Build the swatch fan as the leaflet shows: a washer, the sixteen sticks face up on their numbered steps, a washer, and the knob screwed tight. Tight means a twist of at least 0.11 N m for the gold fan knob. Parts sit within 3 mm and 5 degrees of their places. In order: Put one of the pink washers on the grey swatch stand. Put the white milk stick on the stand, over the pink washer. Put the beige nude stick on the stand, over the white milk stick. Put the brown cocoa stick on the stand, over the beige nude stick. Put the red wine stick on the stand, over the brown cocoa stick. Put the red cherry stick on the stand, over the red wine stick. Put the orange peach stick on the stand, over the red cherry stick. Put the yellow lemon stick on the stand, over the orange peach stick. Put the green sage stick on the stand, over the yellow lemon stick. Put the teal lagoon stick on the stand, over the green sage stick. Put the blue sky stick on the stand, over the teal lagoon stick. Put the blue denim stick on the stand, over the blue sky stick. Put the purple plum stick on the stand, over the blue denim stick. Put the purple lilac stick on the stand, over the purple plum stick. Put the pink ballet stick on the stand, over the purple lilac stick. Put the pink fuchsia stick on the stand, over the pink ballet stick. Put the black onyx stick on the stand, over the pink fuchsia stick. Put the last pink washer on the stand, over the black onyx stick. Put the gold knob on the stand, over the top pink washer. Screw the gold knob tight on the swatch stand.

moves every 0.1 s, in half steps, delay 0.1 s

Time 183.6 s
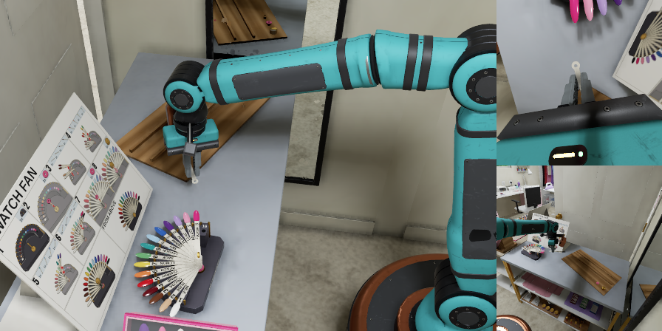C541 R476719491500600501403500474008

R524496346498546500500
R523498350498536500500
R522500365498524500500
R520502386498514500500
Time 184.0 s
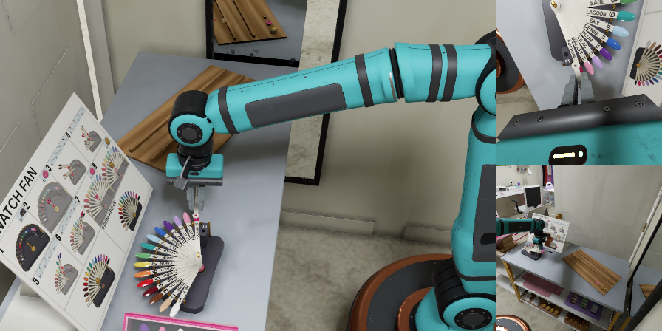C541 R480719465500600501400500502008

R513504417498508500500
R510508443
R505512469
R503512486
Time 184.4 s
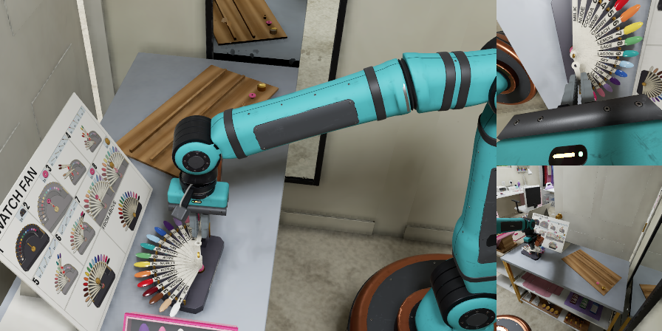C541 R483720449500600500400500509008

hold
R500502498
hold
hold
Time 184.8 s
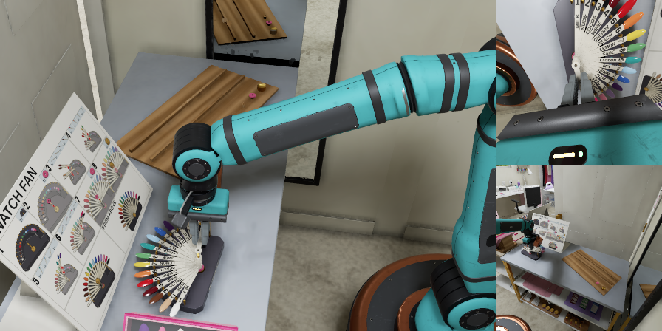C541 R483722447500600500400500509008

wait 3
R502498502
hold
hold
R502498500
hold
hold
R502500500
R502502500
R502504500
